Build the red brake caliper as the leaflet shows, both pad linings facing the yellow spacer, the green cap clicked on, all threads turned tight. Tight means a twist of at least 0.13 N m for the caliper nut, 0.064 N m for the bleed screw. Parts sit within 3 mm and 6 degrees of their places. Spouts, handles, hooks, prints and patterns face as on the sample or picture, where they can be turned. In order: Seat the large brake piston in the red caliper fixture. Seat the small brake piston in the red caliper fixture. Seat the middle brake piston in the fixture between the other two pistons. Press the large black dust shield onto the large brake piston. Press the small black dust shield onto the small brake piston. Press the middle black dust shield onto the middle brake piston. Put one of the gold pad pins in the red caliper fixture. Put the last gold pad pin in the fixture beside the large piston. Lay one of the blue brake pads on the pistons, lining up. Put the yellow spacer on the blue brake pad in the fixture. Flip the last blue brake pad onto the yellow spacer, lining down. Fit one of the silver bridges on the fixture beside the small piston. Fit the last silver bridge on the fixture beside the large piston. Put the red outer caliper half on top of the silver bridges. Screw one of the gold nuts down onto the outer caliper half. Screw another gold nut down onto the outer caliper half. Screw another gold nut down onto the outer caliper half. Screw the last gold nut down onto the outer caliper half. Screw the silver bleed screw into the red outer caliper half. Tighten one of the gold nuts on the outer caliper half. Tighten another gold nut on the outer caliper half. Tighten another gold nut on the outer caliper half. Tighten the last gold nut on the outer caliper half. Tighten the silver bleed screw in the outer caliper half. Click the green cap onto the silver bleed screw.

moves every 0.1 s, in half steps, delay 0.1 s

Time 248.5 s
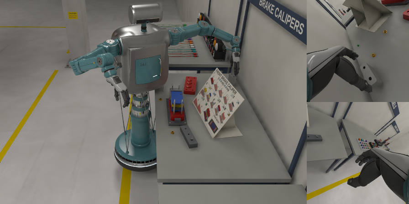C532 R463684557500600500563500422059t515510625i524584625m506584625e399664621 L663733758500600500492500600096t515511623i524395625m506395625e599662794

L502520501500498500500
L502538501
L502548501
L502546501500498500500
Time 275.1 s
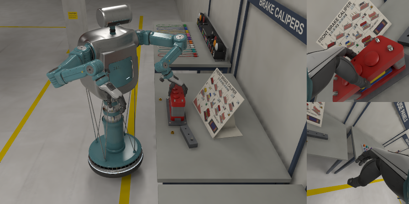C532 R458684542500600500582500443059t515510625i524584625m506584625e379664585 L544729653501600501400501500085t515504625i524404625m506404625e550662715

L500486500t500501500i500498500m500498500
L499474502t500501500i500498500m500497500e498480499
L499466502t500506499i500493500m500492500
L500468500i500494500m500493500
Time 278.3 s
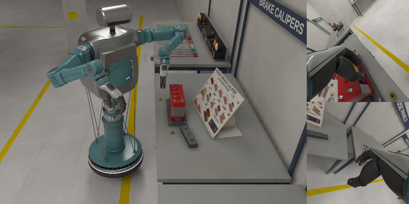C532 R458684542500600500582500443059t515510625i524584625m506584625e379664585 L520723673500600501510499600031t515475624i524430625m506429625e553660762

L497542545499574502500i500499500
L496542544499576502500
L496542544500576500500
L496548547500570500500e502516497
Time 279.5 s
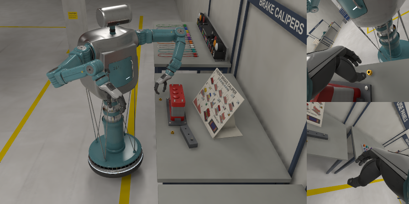C532 R458684542500600500582500443059t515510625i524584625m506584625e379664585 L518745691500600500584500554034t515478624i524429625m506429625e552667765

L500538500502502501500
L499550502
L500550500500502500500
L500546500
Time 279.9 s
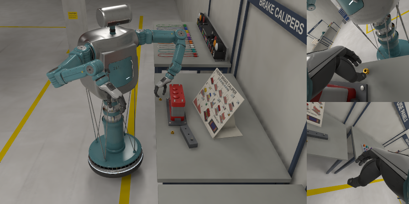C532 R458684542500600500582500443059t515510625i524584625m506584625e379664585 L518753691499600501585500553034t515478624i524429625m506429625e553670763

L500538500
L500522500
hold
hold
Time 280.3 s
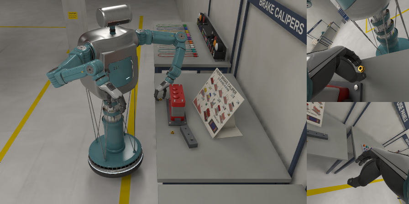C532 R458684542500600500582500443059t515510625i524584625m506584625e379664585 L518760691500600500585500553034t515478624i524429625m506429625e553674760

hold
L500500500t500496500i500504500m500504500
L500502500
Lt500496500i500504500m500504500
Lt500496500i500504500m500504500
Li500504500m500504500
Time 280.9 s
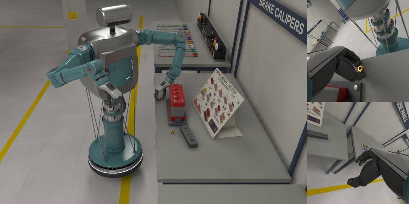C532 R458684542500600500582500443059t515510625i524584625m506584625e379664585 L518760691500600500585500553027t516474624i524432625m506433625e553674760

Lt500497500i500504500m500504500
Lt499497500i500505500m500504500
Lt499496500i500505500m500504500
Li500505500m500504500
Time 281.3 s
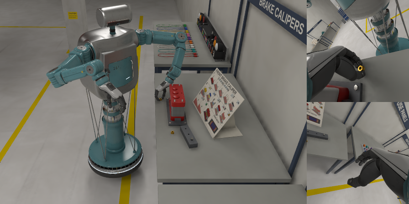C532 R458684542500600500582500443059t515510625i524584625m506584625e379664585 L518760691500600500585500553017t515470624i524438625m506438625e553674760

Lt500496500i500505500m500504500
Lt500501500i500503500m500505500
Lt501497499i500501499m500501499
Lt501491497i499503498m500502498
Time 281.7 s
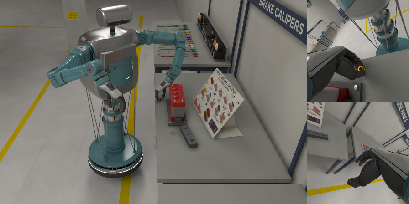C532 R458684542500600500582500443059t515510625i524584625m506584625e379664585 L518760691500600500585500553013t515470625i524442626m506442626e553674760

Lt502485496i499504498m500503498
Li499505498m500504498
L500492500t501488497i499506498m500505498
L500478500t500490497
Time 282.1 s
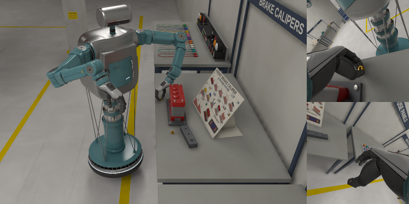C532 R458684542500600500582500443059t515510625i524584625m506584625e379664585 L518760691500600500585500553011t515467624i524441625m506441625e553674760

L499458492500496500500e501478506
L498438482500490500500e502468504
L496424470500476500500e501460508
L495416459500454500500e499458512
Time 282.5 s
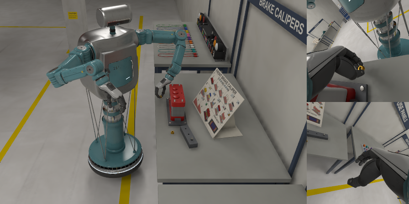C532 R458684542500600500582500443059t515510625i524584625m506584625e379664585 L518750689500600500582500557011t515467624i524441625m507441625e553668762

L493414451500438500500e499458509
L493416451502432501500e499464502
L493420451502430501500e501478496
L494420449500426500500e503486482
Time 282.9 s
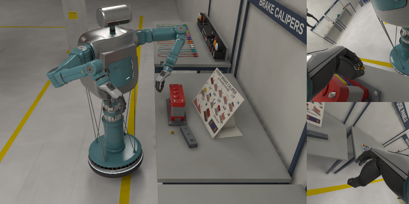C532 R458684542500600500582500443059t515510625i524584625m506584625e379664585 L517734680500600500556499583011t515467624i524441625m507441625e553661763

L498422444500424500500e508480464
L501426437499424502500e510468438
L508436430499424502500
L518452420499424502500
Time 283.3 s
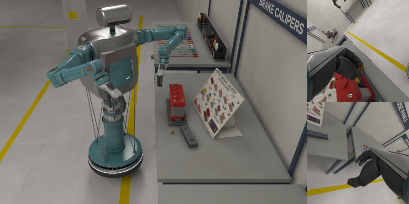C532 R458684542500600500582500443059t515510625i524584625m506584625e379664585 L517716667500600501499499600011t515467624i524441625m507441625e554655750

L529470415500426500500
L539486415500426500500
L548498419498426499500e481492396
L557502423498426499500e475490404
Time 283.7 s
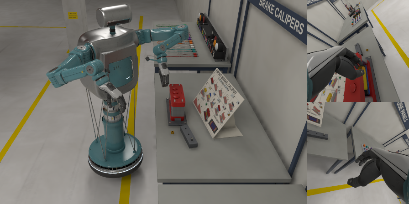C532 R458684542500600500582500443059t515510625i524584625m506584625e379664585 L523710649500600501448499585011t515467624i524441625m507441625e552651728

L567502430500426500500
L576502439500426500500
L578506445500436500500
L578510450500452500500
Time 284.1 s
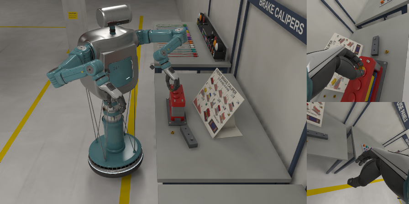C532 R458684542500600500582500443059t515510625i524584625m506584625e379664585 L535710637500600500415499553011t515467624i524441625m507441625e548651714

L566518459500470500500
L546528474501486498500e487512474
L525530489
L510518497498500499500
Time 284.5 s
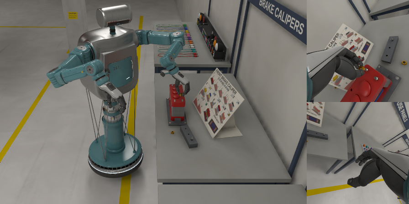C532 R458684542500600500582500443059t515510625i524584625m506584625e379664585 L549713628499600501405499530011t515467624i524441625m507441625e544654706

hold
hold
L500500500
L500502500
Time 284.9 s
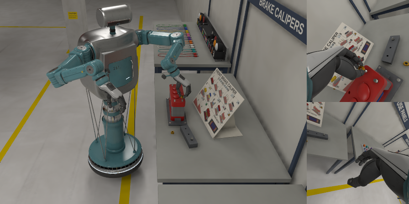C532 R458684542500600500582500443059t515510625i524584625m506584625e379664585 L550716627500600500405500530011t515467624i524441625m507441625e544655705

L501510498501500498500
L503522500502500497500
L502522501502500497500
L500518500
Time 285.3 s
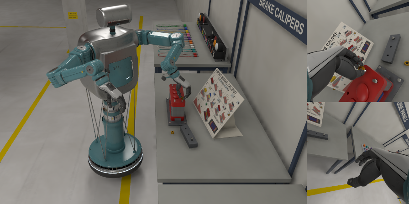C532 R458684542500600500582500443059t515510625i524584625m506584625e379664585 L550719627502600501405501530011t515467624i524441625m507441625e544657704

L499510502
L500504503
L503500502
L504500498
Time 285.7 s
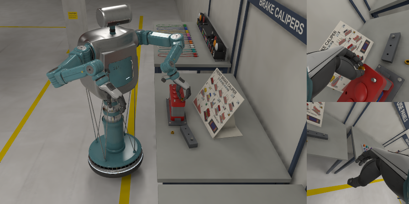C532 R458684542500600500582500443059t515510625i524584625m506584625e379664585 L550720628502600501405501530011t515467624i524441625m507441625e544658704

L502500497t502490497m499506497
L501500496
L498500496
L496500499
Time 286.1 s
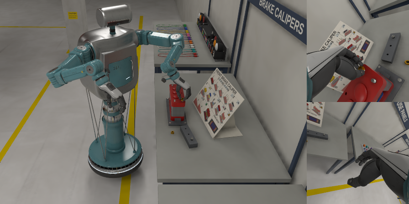C532 R458684542500600500582500443059t515510625i524584625m506584625e379664585 L550720627502600502405501530010t515467624i524442625m506442624e544658704

L496502502
L498502503
L500502503
L503500502
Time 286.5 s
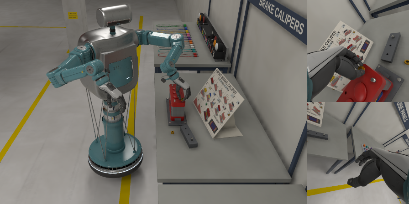C532 R458684542500600500582500443059t515510625i524584625m506584625e379664585 L550720628502600501405501530010t516467624i524442625m506441624e544658704

L502504501
L501506498
L501506498t499489497
hold
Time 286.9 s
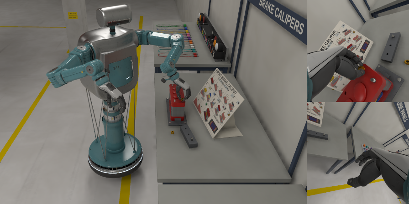C532 R458684542500600500582500443059t515510625i524584625m506584625e379664585 L550721627502600501405501530010t516467624i524442625m506442624e544658704

hold
L500504500502528501500
L500504500502560501500
L502504501500584500500e532496562
L502504501500594500500
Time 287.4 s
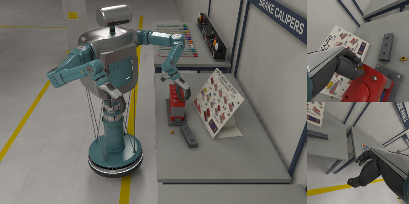C532 R458684542500600500582500443059t515510625i524584625m506584625e379664585 L550721627502600501416501555010t516467624i524443624m506442624e548658712

L500504503500600500500
L500504503500602503500e518500550
L502504501499592502500
L502504501497574500500
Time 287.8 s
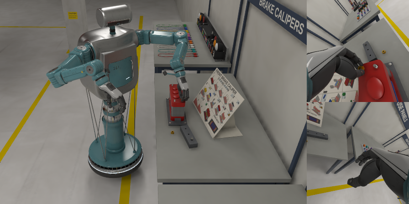C532 R458684542500600500582500443059t515510625i524584625m506584625e379664585 L550721628502600501464500593010t516466624i524442625m506441624e551658721

L503502500497546500500
hold
hold
hold
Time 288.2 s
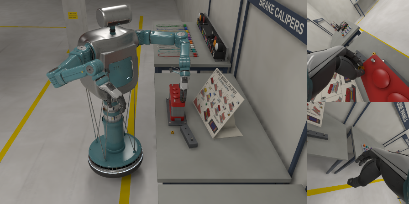C532 R458684542500600500582500443059t515510625i524584625m506584625e379664585 L550721628502600499499501600010t516467624i524442625m506441624e552661723

Lt499494498i499502499m500503499
Lt500499500i500500501m500501500
Lt500501500i500499500m500499500
Lt500502500i500498500m500498500
Lt500502500m500497500
Lt500502500i500497500m500497500
Lt500502500
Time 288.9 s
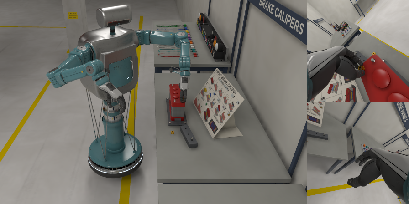C532 R458684542500600500582500443059t515510625i524584625m506584625e379664585 L550721627502600499499501600015t516470624i524440625m506439624e552661723

Lt500502500i500498500
Lm500499500
Li500498500m500498500
L484500501502500501500i500498500e498490496
L458498500503500502500t499500500m501498501
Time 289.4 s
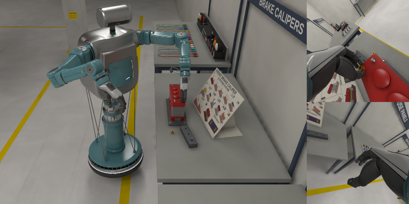C532 R459684542500600500582500443059t515510625i524584625m506584625e379664585 L549721628501600499499501600020t516471624i524436625m506436624e552660723

L464496489502500504500
L501498474i500499500
L543500474
L566502493
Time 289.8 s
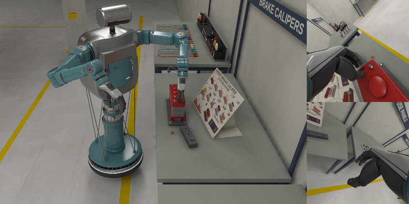C532 R458684542500600500582500443059t515510625i524584625m506584625e379664585 L548721624499600500499500600023t519473625i524435625m507435625e551660719

L563500518
L547502541t491496500
L498502540t492494499e512488538
L454500531t498498500
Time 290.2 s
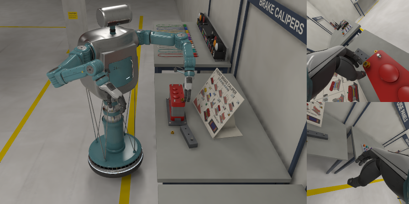C532 R459684542500600500582500443059t515510625i524584625m506584625e379664585 L555721630499600500499500600022t516472625i524435625m507435625e553661725

L434498507
L430502482t501500500
L454504467i500507499
L506502460i500502500m500504499
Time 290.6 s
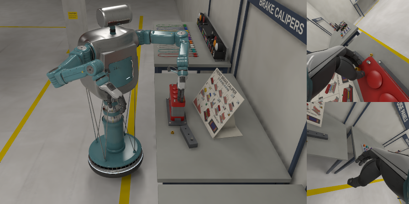C532 R458684542500600500582500443059t515510625i524584625m506584625e379664585 L544721627500600500499500600022t515471625i524435625m507434626e552659722

L546502469m500501500
L566502493i500499501
L562500520i500499500
L545500540t491497499e512496538
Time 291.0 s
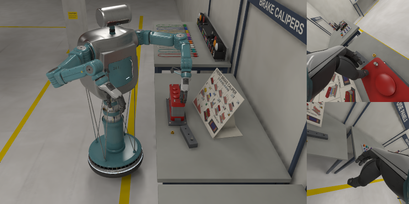C532 R458684542500600500582500443059t515510625i524584625m506584625e379664585 L554721626499600500499500600026t521476625i524435626m507435626e551662720

L499500539t491494499
L454498531t497498500
L434500507t499500500
L431502483i500507499
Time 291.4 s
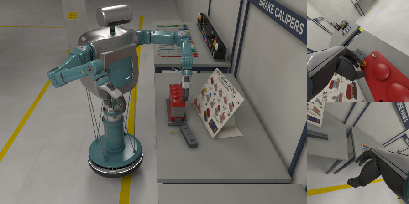C532 R459684542500600500582500443059t515510625i524584625m506584625e379664585 L550721630501600499498501600026t514471625i524429626m506432627e553659726

L454504467i499508499
L506502460i500502500m500504498
L546502469m500501499
L566500493i500499500
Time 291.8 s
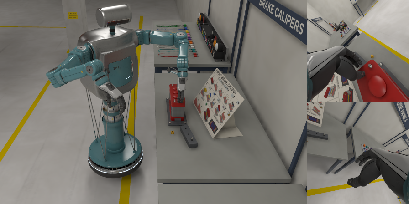C532 R458684542500600500582500443059t515510625i524584625m506584625e379664585 L547721624500600500499500600022t516472624i524436625m506435625e551660720

L562500520e507506515
L544500539t491495499e512494538
L497502539t494494499
L454498531t498498500
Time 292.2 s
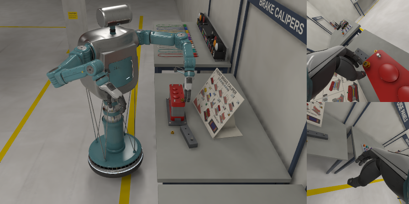C532 R459684542500600500582500443059t515510625i524584625m506584625e379664585 L555721630499600500499500600022t516472624i524435625m506435625e553661725

L435500508
L430502482t500501500
L456504466i500508499
L503502461i500502500
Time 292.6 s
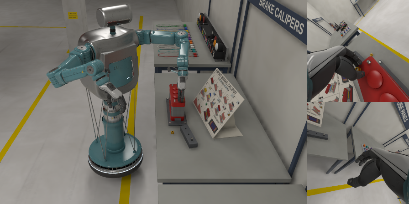C532 R458684542500600500582500443059t515510625i524584625m506584625e379664585 L544721627500600500499500600022t515472624i524435625m506434625e552660722

L545502471
L566500493i500499500
L563500518t496498500e506504516
L545502537t491494499
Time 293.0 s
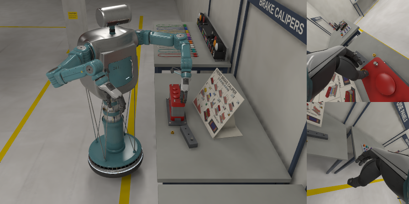C532 R458684542500600500582500443059t515510625i524584625m506584625e379664585 L554721626499600500499500600026t519476625i524435625m506435625e551662720

L497502539t495494499
L452498532t499498499
L434498510
L430502482t500501500
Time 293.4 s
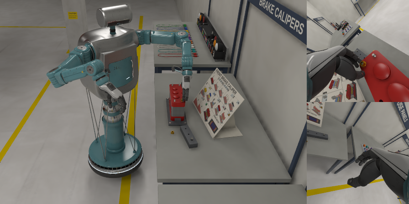C532 R459684542500600500582500443059t515510625i524584625m506584625e379664585 L550721631500600499498501600025t515471624i524429626m506432626e553660726

L461504475i500508499
L518502486i500502499
L542500496
L529500501i500499500
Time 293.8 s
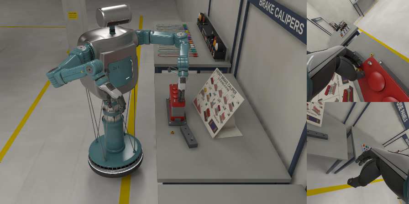C532 R458684542500600500582500443059t515510625i524584625m506584625e379664585 L548721627500600500499500600021t515472624i524436625m506435625e552660722

hold
hold
hold
L471502499e498484496
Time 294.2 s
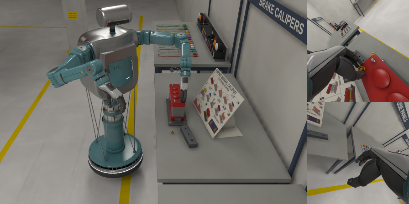C532 R458684542500600500582500443059t515510625i524584625m506584625e379664585 L550721627500600500499500600022t515472624i524435625m506435625e552661723

L452502495e497484490
L477500481
L524500470
L557500482
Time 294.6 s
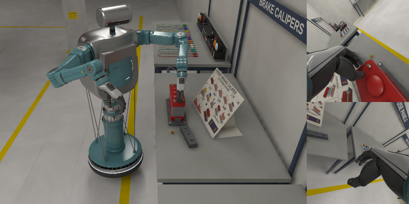C532 R458684542500600500582500443059t515510625i524584625m506584625e379664585 L547721624499600500499500600023t515473624i524435625m506435625e551660719

L567502506t500499500
L557502531500500497500t492496499
L529502543t490492499
L473502537t496496499e509482539
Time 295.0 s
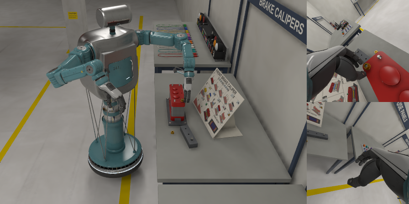C532 R459684542500600500582500443059t515510625i524584625m506584625e379664585 L556722629500600500499500600022t515472624i524435625m506435625e553662723

L439496520t499499500e503478520
L429500493e497488488
L443502474t501501500i500508498e492498467
L481504462i500503499e487502459
